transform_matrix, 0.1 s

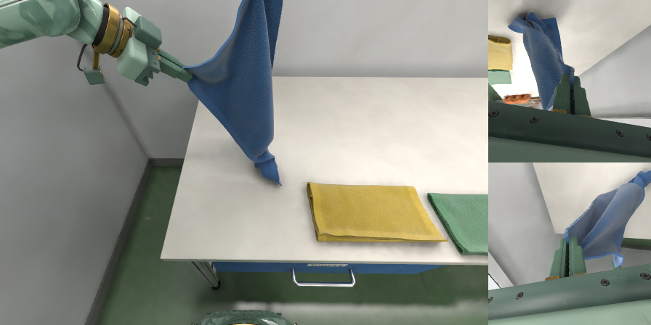R 585 -46 1266, 54 0 -84, -84 1 -54, 3. L 565 123 1101, 40 -60 -69, 92 24 32, 3. Base. Head 0 52. Camera 159 0 1321, 62 0 -79, 0 -100 0
right matrix: -0.007 -0.842 0.540 0.585 -1.000 0.006 -0.003 -0.046 -0.001 -0.540 -0.842 1.266; gripper: 0.003
left matrix: 0.024 0.918 0.396 0.565 0.762 0.239 -0.602 0.123 -0.647 0.316 -0.694 1.101; gripper: 0.003
base: 0.000 0.000 0.000
head: -0.001 0.908

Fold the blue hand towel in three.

right matrix: -0.007 -0.832 0.554 0.585 -1.000 0.006 -0.004 -0.058 -0.001 -0.554 -0.832 1.283; gripper: 0.000
left matrix: 0.019 0.903 0.429 0.568 0.816 0.234 -0.529 0.130 -0.578 0.360 -0.732 1.135; gripper: 0.005
base: 0.000 0.000 0.001
head: -0.003 0.908
